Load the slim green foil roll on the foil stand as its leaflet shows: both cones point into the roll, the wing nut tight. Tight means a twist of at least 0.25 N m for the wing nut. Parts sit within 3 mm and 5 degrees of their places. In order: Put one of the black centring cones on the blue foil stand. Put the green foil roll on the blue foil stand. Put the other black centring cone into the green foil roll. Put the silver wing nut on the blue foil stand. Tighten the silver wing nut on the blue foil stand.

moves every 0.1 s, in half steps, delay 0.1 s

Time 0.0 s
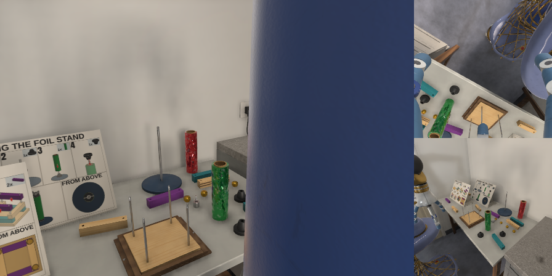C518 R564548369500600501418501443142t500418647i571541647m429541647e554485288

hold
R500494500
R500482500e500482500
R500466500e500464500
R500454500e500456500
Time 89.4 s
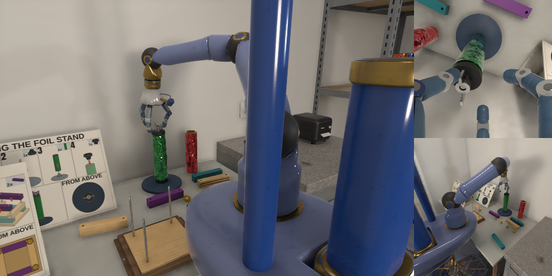C518 R447565502490599514409497459064t500458647i534520647m467519646e527497461

R505502504500502500500t500505499
R509504510498504499500t500501500i497498500m502499500
R509504510496504498500t500499500i492496500m507496500
R505502509493504495500i490494500m510495500
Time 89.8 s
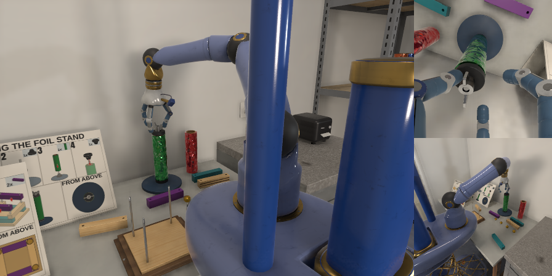C518 R448565504491599513408497460060t500461646i532519647m467519646e527498461

R501500507492506494500t500501500i497498500m504498500
R501500507492506494500t500512498i490494496m509495497
R504498506492504494500t500502500i498499500m501499500
R504498506492504494500t500504501i498499501m502498501
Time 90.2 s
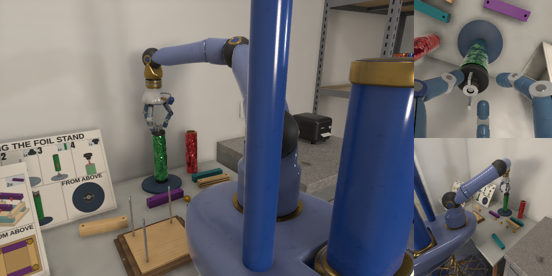C518 R448566505494600508407497464047t500463646i525514646m475515646e524500462

R502500505492504494500t500506501m500500502
R500502504492508494500t500507498i492495497m508495497
R500500504495520496500t500520492i474485486m525486486
R498500504497534497500t500503501i501501501m499501501
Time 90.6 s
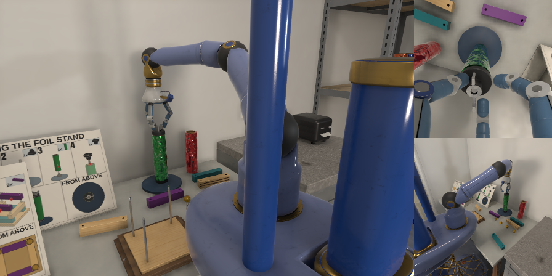C518 R449566506499600500405499469032t500472645i519511645m481511645e520503463

R497500501499538497500t500496503
R496500498500538500500t500497501i506504504m497499502
R495500502502540501500t500504498i494496497m506495497
R497500503500540500500t500501499i496498499m502497499
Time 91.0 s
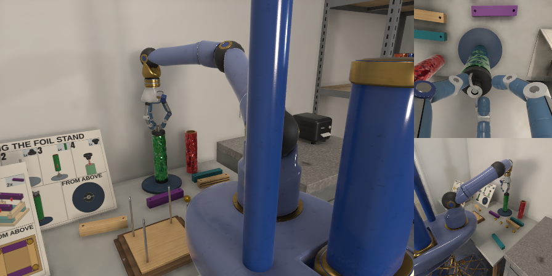C518 R448566506500600500400500497030t500473646i518510645m482512645e517503463

R497498503500540500500t500501500
R497498503500540500500i502501501m499499501
R498498504500540500500e490492492
R498500504500540500500i501500501m499499501
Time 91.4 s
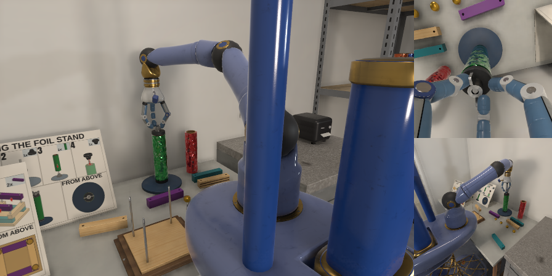C518 R448566507500600500404500526025t500473646i515509645m485510644e516503462

R498500504500540500500t500501500m498499501
R498500504500540500500i501501501m497499501
R498500504503538499500t500500501
R498500504502538501500i501501500m496499501
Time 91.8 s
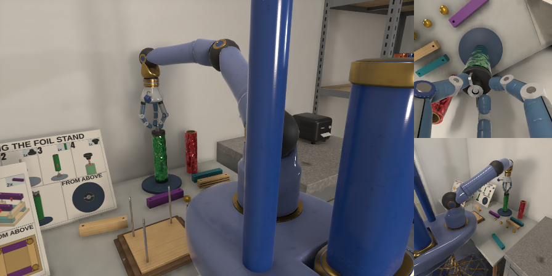C518 R447566508500600500415500553026t500473646i516509646m486511645e514502461

R498500504500540500500
R498500504500540500500
R498500504500540500500m496499501e500510506
R500500504500538500500
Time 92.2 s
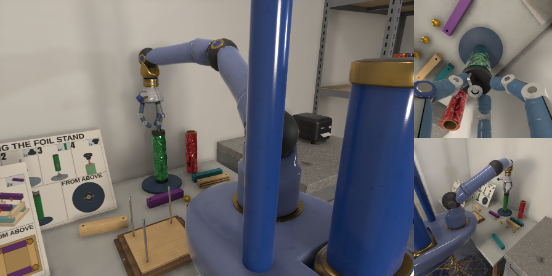C518 R447566509500600500434500575028t500472647i516510646m486511645e512502460

R500500504500540500500i501500501
R500500504502538501500t500501499
R501500503502528501500
R499500502500518500500
